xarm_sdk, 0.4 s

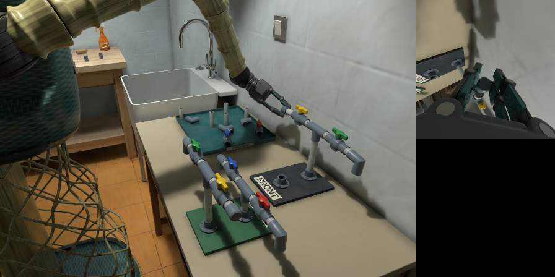R 922 -122 186, 49 -73 -47, 71 2 70, 27. Base. Camera 278 -1031 653, 30 82 -48, 94 -35 -2
arm.set_servo_cartesian([922.3, -122.1, 185.8, 124.0, 32.0, 53.7])
arm.set_gripper_position(206)
base.move(0.0, 0.0, 0.0)

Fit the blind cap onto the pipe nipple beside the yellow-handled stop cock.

arm.set_servo_cartesian([912.2, -132.1, 195.9, 124.0, 32.0, 54.2])
arm.set_gripper_position(4)
